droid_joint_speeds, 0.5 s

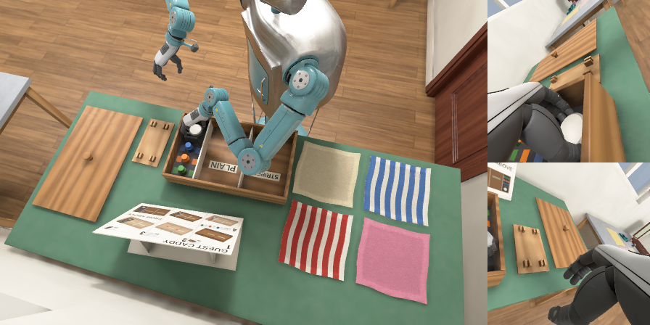R joints 115 43 -104 131 60 -76 88, 455 -130 213, 0 0 -100, 100 9 0, 50, tips 15 15 124, 21 79 126, 4 79 126. L joints 56 24 -78 118 12 -95 79, 446 47 51, 8 1 -100, -100 3 -8, 49, tips 15 -14 124, 21 -78 126, 4 -78 125. Torso joints 291. Base. Camera 415 665 1063, -10 -36 -93, -93 36 -4

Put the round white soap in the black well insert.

[0.00, 0.00, 0.00, 0.00, 0.00, 0.00, 0.00, 0.48, 0.000, 0.000, 0.000, 0.000, 0.000, 0.000, 0.000, 0.000, 0.000, 0.00, 0.00, 0.00, 0.00, 0.00, 0.00, 0.00, 0.38, -0.001, 0.036, 0.003, 0.001, -0.029, 0.002, -0.001, -0.023, 0.002, 0.000, 0.000, 0.000, 0.000]
